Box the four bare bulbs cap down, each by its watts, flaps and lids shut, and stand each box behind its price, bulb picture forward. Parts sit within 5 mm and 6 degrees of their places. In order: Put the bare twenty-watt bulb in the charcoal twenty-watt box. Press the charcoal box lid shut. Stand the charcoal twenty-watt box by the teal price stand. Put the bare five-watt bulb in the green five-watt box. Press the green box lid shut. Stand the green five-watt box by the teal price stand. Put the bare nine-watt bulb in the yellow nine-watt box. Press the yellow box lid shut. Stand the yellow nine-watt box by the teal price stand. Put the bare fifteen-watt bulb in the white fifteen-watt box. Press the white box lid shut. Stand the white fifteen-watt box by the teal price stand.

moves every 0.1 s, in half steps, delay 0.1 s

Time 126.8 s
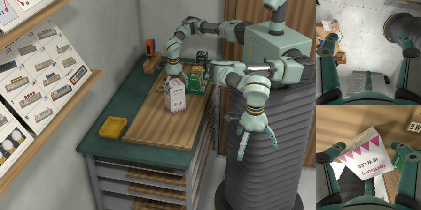C535 R508775686500600500561500580116t500434647i557533647m443533647e538713750 L573726499500600500464500593142t500582647i571459647m429459647e554686563

Rm504498500
R502496500i496498500
Ri496498500m504498500
Ri496498500m504498500
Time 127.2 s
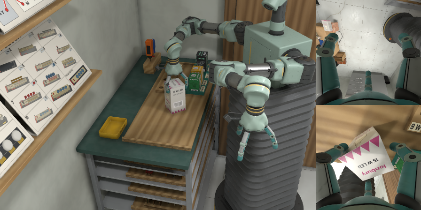C535 R508775686500600500561500580107t500440647i554531647m446531647e538713750 L573726499500600500464500593142t500582647i571459647m429459647e554686563

Ri496498500
Rt500497500i496498500m499500500
Ri496498500
Ri496498500
Ri496498500
Ri496498500
Ri496497500
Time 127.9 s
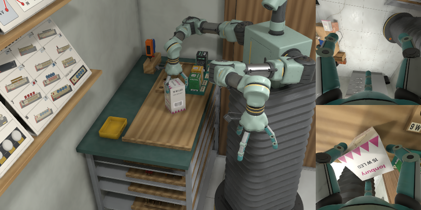C535 R508775686500600500561500580102t500437647i546527647m447531647e538713750 L573726499500600500464500593142t500582647i571459647m429459647e554686563

Ri496497500
Ri500499500
Rt500506500i496498499m504498500
Rt500510500i492496499m509495500
Rt500512500i488493498m513493500
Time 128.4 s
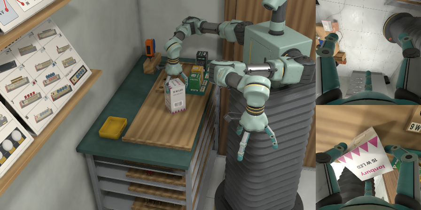C535 R508775686500600500561500580099t500439647i543525647m447530647e538713750 L573726499500600500464500593142t500582647i571459647m429459647e554686563

hold
hold
Ri491495499m510493500
Rm510492500
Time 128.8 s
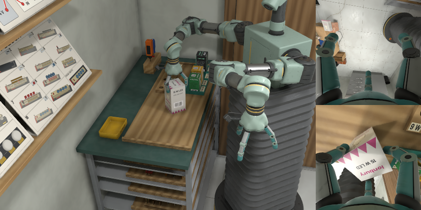C535 R508775686500600500561500580092t500442647i540523646m450530647e538713750 L573726499500600500464500593142t500582647i571459647m429459647e554686563

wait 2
R504470499
R504438501
R509396509502502500500
R515370524502506500500
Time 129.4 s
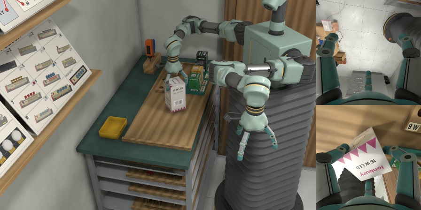C535 R508770686500600500561500579092t500442647i540523646m450530647e538712750 L573726499500600500464500593142t500582647i571459647m429459647e554686563

R528362548502512500500
R540368570502518502500
R554390598502524502500
R562414615504528502500i493496499m509492500
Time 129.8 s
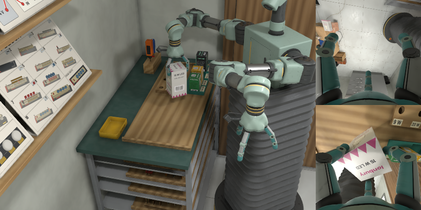C535 R512749694499600501566500575092t500442647i539523646m450529647e542703754 L573726499500600500464500593142t500582647i571459647m429459647e554686563

R570442630504530501500
R571460636504532501500
R573470640504534502500
R575476641504534502500
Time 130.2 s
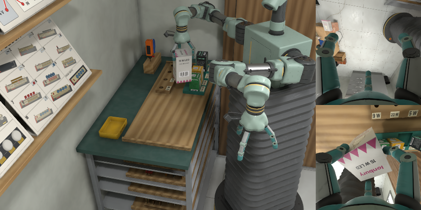C535 R522740715498600502577500563092t500442647i539523646m450529647e560699767 L573726499500600500464500593142t500582647i571459647m429459647e554686563

R575476641506534503500e649502549
R575478641506534503500e649502537
R575478641503534504500e650502525
R575478641503534504500e645496514
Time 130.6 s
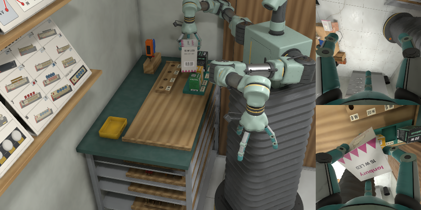C535 R533737737497600505588500548092t500442647i539523646m450529647e585699776 L573726499500600500464500593142t500582647i571459647m429459647e555686563

R575480639503534504500
R570484632504532502500
R559492610504526502500
R546500582504520502500
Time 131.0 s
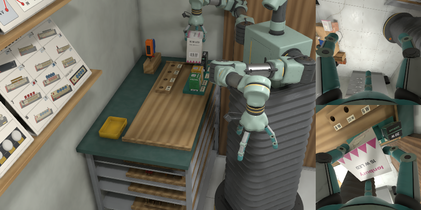C535 R544735760496600507595502531092t500442647i539523646m450529647e608698778 L573726499500600500464500593142t500582647i571459647m429459647e555686563

R528502550
R515502522502506500500
R507498507m509491500
hold
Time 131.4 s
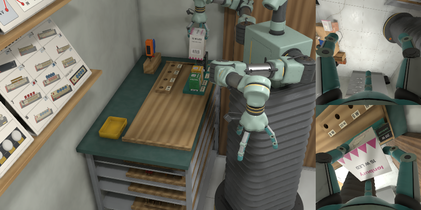C535 R549735768495600508597503524092t500442647i539523646m450529647e617697776 L573726499500600500464500593142t500582647i571459647m429459647e555686563

hold
hold
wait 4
R502506498
R502520500498498502500
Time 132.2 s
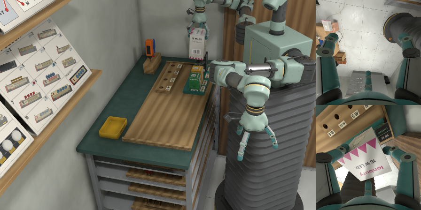C535 R549735768496600508597502524092t500442647i539523646m449529647e618697776 L573726499500600500464500593142t500582647i571459647m429459647e554686563

R504544501e504536501 Le500500500
R504562501e504548499
R504578501
R502588498
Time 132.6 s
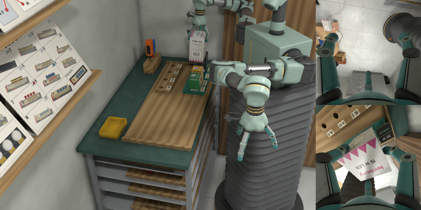C535 R549741769495600507597503524092t500442647i539523646m449529647e619701776 L573726499500600500464500593142t500582647i571459647m429459647e555686563

R502592498
R502592498e507552495
R502586498i494496500
R502574498
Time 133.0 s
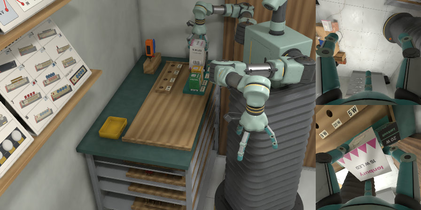C535 R549756769495600507597503525092t500442647i539523646m449529647e620709776 L573726499500600500464500593142t500582647i571459647m429459647e555686563

R502548498
R504524499
hold
hold
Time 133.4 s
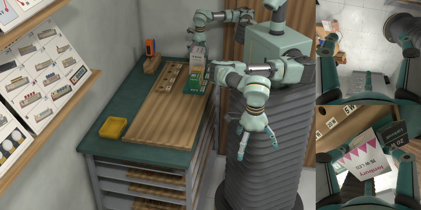C535 R549766769495600507597503525092t500442647i539523647m449529647e621714775 L573726499500600500464500593142t500582647i571459647m429459647e555686563

hold
R502496498
R502498498
R502502500
R504508501
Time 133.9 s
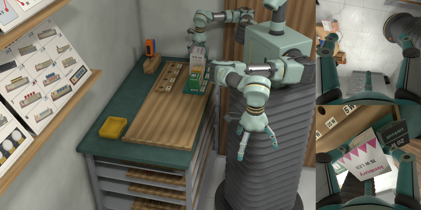C535 R549767769495600507597503525092t500442647i539523647m449529647e621714775 L573726499500600500464500593142t500582647i571459647m429459647e555686563

R504510501502500500500
R504510499t499509500i495496499m510492500
R507506495
R507502491
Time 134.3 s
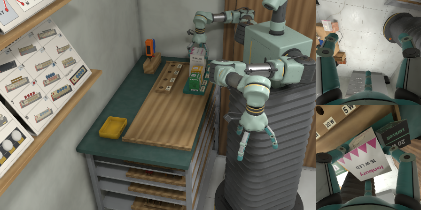C535 R549769769495600508597503525092t500442647i539523647m449529647e621715775 L573726499500600500464500593142t500582647i571459647m429459647e555686563

R510500487
R510498485
R510498487
R505500495496500498500
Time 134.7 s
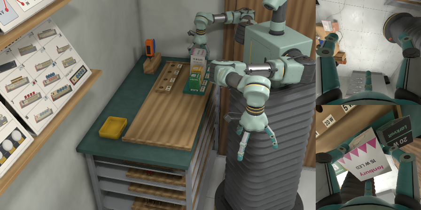C535 R550769767495600508597503525092t500442647i540523647m449529647e622715775 L573726499500600500464500593142t500582647i571459647m429459647e555686563

R502502502494500497500e488506500
R497502508493500495500e484506502
R497504512491500495500
R497504512491500495500
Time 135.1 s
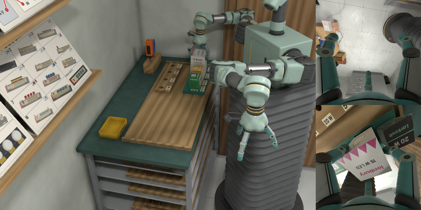C535 R550770767497600505597502524092t500442647i540523647m450529647e622716775 L573726499500600500464500593142t500582647i571459647m429459647e555686563

R497506512491500495500
R497506508
R499508506
R499510504
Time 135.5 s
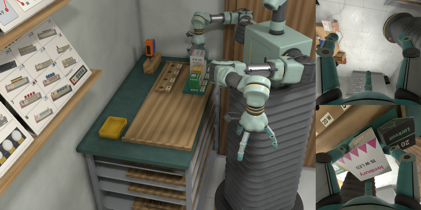C535 R549772769499600500597501524092t500442647i540523647m450529647e620716775 L573726499500600500464500593142t500582647i571459647m429459647e554686563

R499510504
hold
R502502502
hold
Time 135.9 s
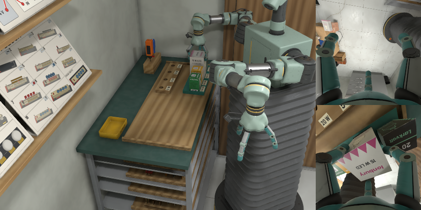C535 R548774770500600500597500524092t500442647i540523647m450529647e619717775 L573726499500600500464500593142t500582647i571459647m429459647e555686563

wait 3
Rt500505500i498498499m506495500
Rt500501500i499500500m501500500
Rt500499500i501501500m499501500
Rt500497500i502501500m498501500
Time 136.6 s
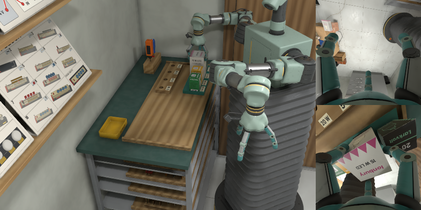C535 R548774770500600500597500524094t500441646i540523647m449530647e619717775 L573726499500600500464500593142t500582647i571459647m429459647e554686563

Rt500496500i503502500m497501500
Rt500494500i509505500m494503500
Rt500495500i514508500m494503500
Rt500499500m498501500
Rm501499500
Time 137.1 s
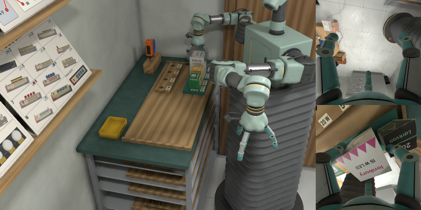C535 R548774770500600500597500524108t500435647i549528647m443533647e619717775 L573726499500600500464500593142t500582647i571459647m429459647e554686563

hold
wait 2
R502488498
R502470498
R502446498
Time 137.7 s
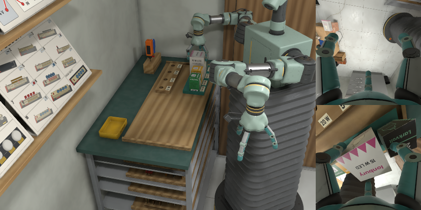C535 R548774770500600500597500524112t500436647i555532647m444532647e619717775 L573726499500600500464500593142t500582647i571459647m429459647e554686563

R502424498e491466507
R502412498e491462507
R502406498e489460507
R504408499e487454506
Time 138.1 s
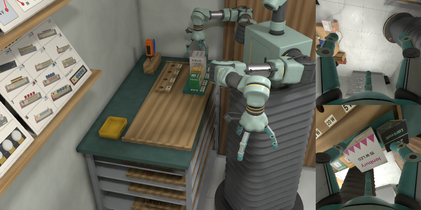C535 R548764770499600500597501524112t500436647i555532647m444532647e619712776 L573726499500600500464500593142t500582647i571459647m429459647e555686563

R504418499e491460505
R504438499
R502460498
hold
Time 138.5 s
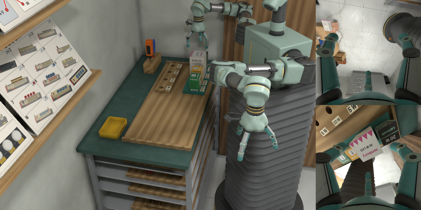C535 R549751770499600500597501525112t500436647i555532647m444532647e618706776 L573726499500600500464500593142t500582647i571459647m429459647e555686563

hold
R502496498
hold
hold
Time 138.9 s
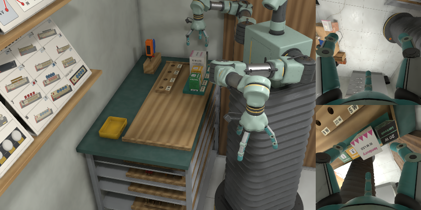C535 R548749770500600500597500525112t500436647i555532647m444532647e617705777 L573726499500600500464500593142t500582647i571459647m429459647e554686563

hold
hold
hold
hold
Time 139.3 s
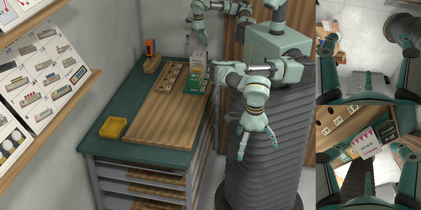C535 R548749770500600500597500524112t500436647i555532647m444532647e617705777 L573726499500600500464500593142t500582647i571459647m429459647e554686563

hold
hold
hold
hold
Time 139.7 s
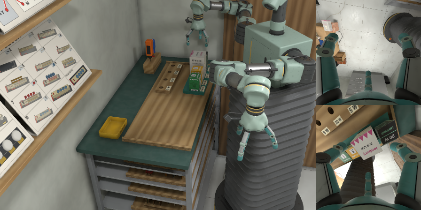C535 R548749770500600500597500524112t500436647i555532647m444532647e617705777 L573726499500600500464500593142t500582647i571459647m429459647e554686563

done
